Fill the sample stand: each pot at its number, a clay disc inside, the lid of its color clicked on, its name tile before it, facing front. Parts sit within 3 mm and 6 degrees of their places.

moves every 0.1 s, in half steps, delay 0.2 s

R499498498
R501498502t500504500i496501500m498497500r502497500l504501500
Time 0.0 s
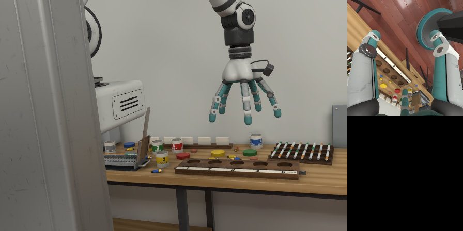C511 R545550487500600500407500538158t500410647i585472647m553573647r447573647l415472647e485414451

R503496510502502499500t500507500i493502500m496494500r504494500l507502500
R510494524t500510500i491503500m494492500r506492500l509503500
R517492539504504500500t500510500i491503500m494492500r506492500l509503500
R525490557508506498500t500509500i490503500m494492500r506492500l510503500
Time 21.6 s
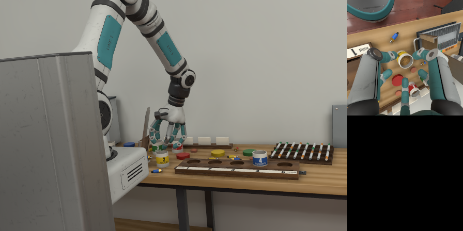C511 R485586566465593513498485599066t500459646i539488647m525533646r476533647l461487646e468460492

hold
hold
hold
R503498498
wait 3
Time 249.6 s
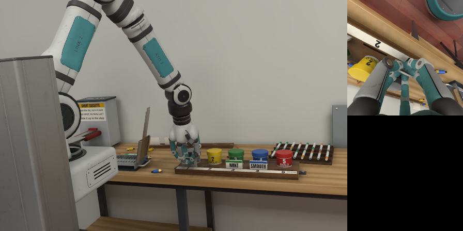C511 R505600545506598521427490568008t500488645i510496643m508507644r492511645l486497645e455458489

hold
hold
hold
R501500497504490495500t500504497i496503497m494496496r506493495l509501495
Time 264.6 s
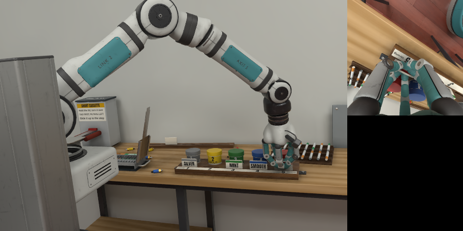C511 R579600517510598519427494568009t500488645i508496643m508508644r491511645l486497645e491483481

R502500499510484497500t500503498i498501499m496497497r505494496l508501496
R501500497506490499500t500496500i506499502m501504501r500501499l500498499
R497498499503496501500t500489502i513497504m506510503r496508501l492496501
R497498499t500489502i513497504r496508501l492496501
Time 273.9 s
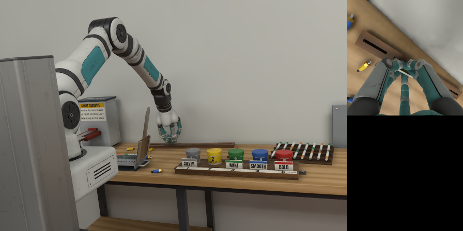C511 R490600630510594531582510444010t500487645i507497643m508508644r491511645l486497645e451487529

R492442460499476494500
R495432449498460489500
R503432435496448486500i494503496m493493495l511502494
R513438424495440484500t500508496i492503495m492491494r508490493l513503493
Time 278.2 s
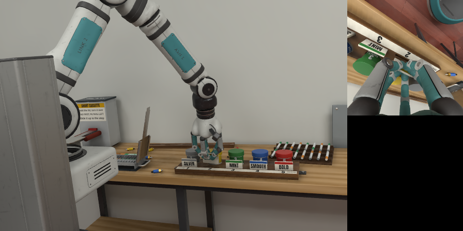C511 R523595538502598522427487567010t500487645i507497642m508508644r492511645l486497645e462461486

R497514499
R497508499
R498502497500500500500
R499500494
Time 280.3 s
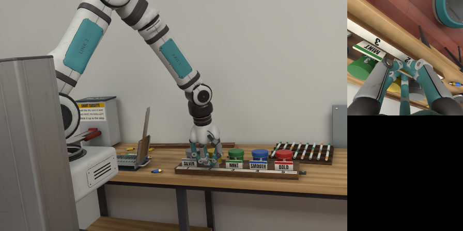C511 R523600538509597522424493564011t500487645i508496642m508509644r491511645l486497645e463462488

Rt500489502m505509502r496509502l491495502
R497498499t500495501r497505501l495497501
Rt500499500r499501500l499500500
Rt500501500i501500500
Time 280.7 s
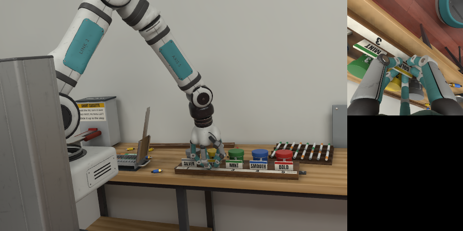C511 R524601539509597524422492562031t500476647i521493646m513518647r486519647l478493647e463462487

hold
R499496498t500499500i502500500m501501500r499501500l498500500
R499492498t500498500i503499500m501502500r499502500l498499500
R499488498
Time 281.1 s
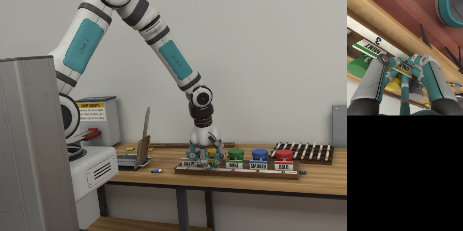C511 R524601539509597524422492562032t500476647i522493647m514519647r486519646l477493646e463462487

R498484497
R499480494
R500470493500502500500
R500456493498504501500t500499500i501500500m501501500r499501500l498500500
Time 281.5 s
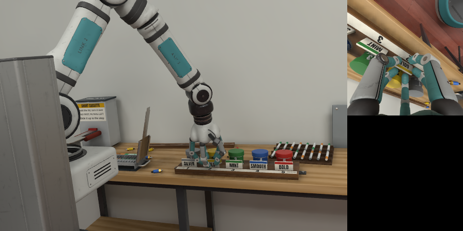C511 R524598538509597524422492562036t500474647i525492647m515521647r485521646l476492646e462461487

R508440493496512505500t500495500i504499500m503504500r497504500l495499500
R515426493492518507500t500493500i506498500m504505500r496506500l493498500
R521414496491524508500
R524408497491526508500r498503500
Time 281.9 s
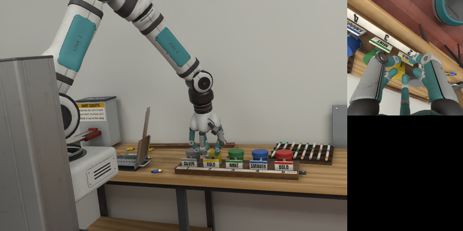C511 R525588537509597522427491567041t500471647i527491647m517523647r483523646l473491646e458458483

R524412497491524508500
R522424498492522510500i501500500
R520438497494518506500
R515452498496512505500
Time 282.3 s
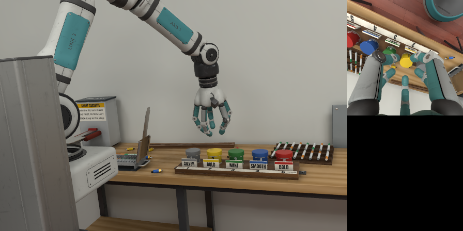C511 R530569537506599514440493580050t500467647i531490647m519526647r481527646l469490646e453455480

R508468498498506504500
R505480497498504501500
R503488498
hold
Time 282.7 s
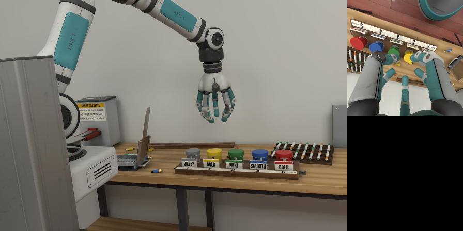C511 R532560536504599511447493585050t500467647i531490647m519526647r481527646l468490647e453455480

R499498498
hold
hold
hold
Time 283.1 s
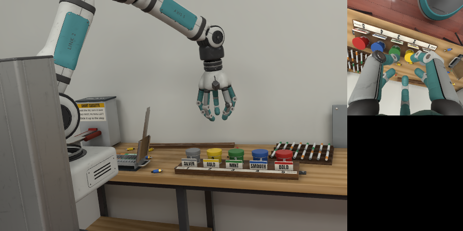C511 R533559536504599510448493585050t500467647i531490647m519526647r481527646l468490647e452455480

hold
hold
hold
hold
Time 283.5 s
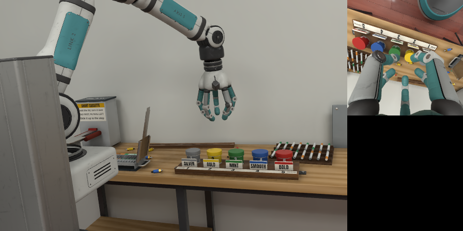C511 R533559536504599510448493585050t500467647i531490647m519526647r481527646l468490647e452455480

hold
hold
hold
hold
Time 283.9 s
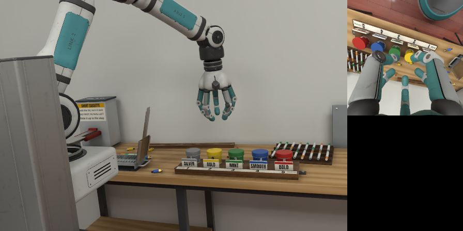C511 R533559536504599510448493585050t500467647i531490647m519526647r481527646l468490647e452455480

done
